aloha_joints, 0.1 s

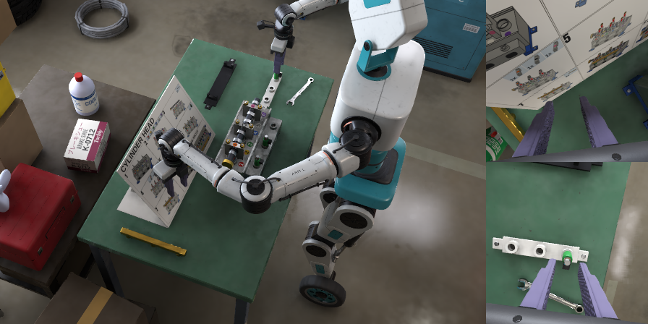R joints 72 62 -82 110 -101 86 -132, 418 -297 885, -1 0 -100, 0 -100 0, 38. L joints 82 50 -84 71 86 -88 -5, 550 376 921, -1 0 -100, -43 -90 1, 45. Torso joints 397. Base. Camera 78 1233 2517, 16 -54 -83, -94 -34 4
[1.429, 0.866, -1.471, 1.231, 1.493, -1.535, -0.081, 0.35, 1.248, 1.081, -1.429, 1.921, -1.756, 1.493, -2.308, 0.30, 0.397, 0.000, 0.000, 0.000]

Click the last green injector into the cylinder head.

[1.429, 0.866, -1.471, 1.230, 1.493, -1.535, -0.081, 0.35, 1.238, 1.081, -1.434, 1.922, -1.769, 1.480, -2.306, 0.30, 0.397, 0.000, 0.000, 0.000]
